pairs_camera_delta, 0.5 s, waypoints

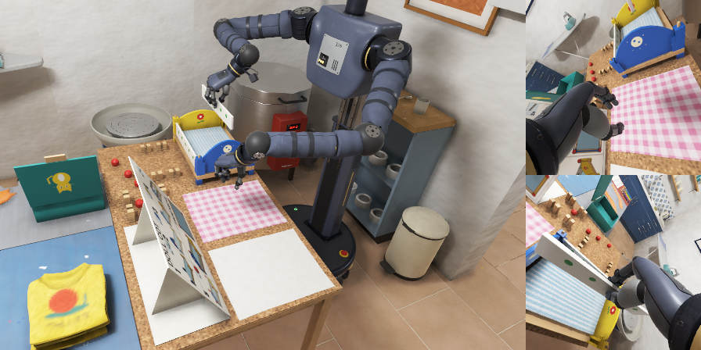R -178 -274 1395, -22 65 73, -89 17 -41, 2, tips 15 36 124, 26 53 126, 6 54 125, -9 38 59, -21 38 54. L -100 21 1162, -11 81 58, 73 46 -50, 36, tips 15 -21 124, 23 -72 126, 6 -72 125, -10 -40 66, -22 -39 60. Base. Camera 859, 11 -81 -58

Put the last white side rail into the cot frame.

R: position x=+75 y=+27 z=+70 rotation rx=+0.3 ry=+0.4 rz=-0.2 grip=-2 thumb thumb_x=+3 thumb_y=+25 thumb_z=-10 index index_x=-5 index_y=-13 index_z=-6 middle middle_x=-1 middle_y=-11 middle_z=-6 ring ring_x=+0 ring_y=+0 ring_z=-1 little little_x=+1 little_y=+0 little_z=+0 | L: position x=+0 y=+0 z=+0 rotation rx=+0.0 ry=+0.0 rz=+0.0 grip=+1 thumb thumb_x=+0 thumb_y=+1 thumb_z=+0 index index_x=+0 index_y=+0 index_z=+0 ring ring_x=+0 ring_y=+0 ring_z=-1 little little_x=+1 little_y=+0 little_z=-1 | base forward=+0 left=+0 turn_left=+0.0
